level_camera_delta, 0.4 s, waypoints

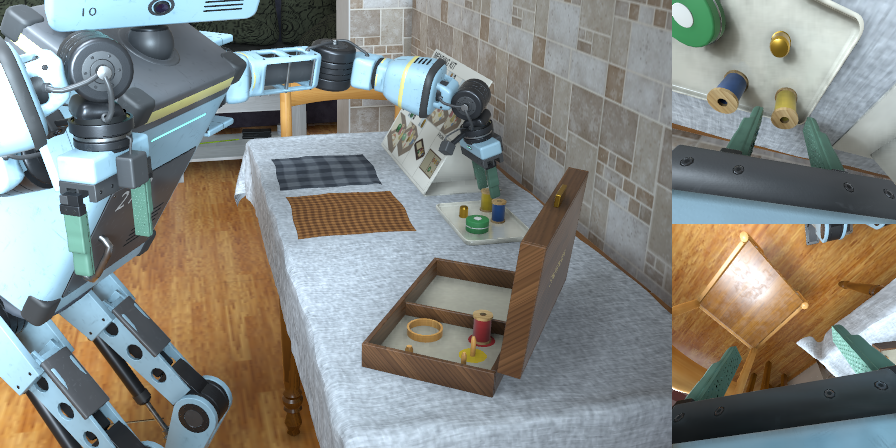R -260 377 878, 0 100 0, 34 0 94, 110. L 330 600 1696, 25 96 8, -29 -1 96, 50. Base. Camera 658, 0 37 93, 100 1 0

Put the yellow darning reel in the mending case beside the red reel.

R500500500 L499508500500501499500 B500500500
